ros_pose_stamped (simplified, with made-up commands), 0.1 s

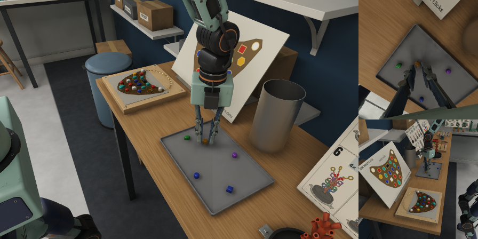R 501 -25 38, 0 0 -100, 78 -63 0, 19. Base. Camera 163 -380 489, 44 64 -63, 83 -56 2
pose: {position: {x: 0.5015, y: -0.0251, z: 0.0378}, orientation: {x: 0.903, y: 0.429, z: 0.000, w: 0.002}}
gripper: {position: 0.0192}
base: {forward: 0.0000, left: 0.0000, turn_left: 0.000}

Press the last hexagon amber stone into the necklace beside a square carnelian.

pose: {position: {x: 0.5015, y: -0.0252, z: 0.0320}, orientation: {x: 0.904, y: 0.427, z: 0.002, w: -0.002}}
base: {forward: 0.0001, left: 0.0001, turn_left: 0.000}
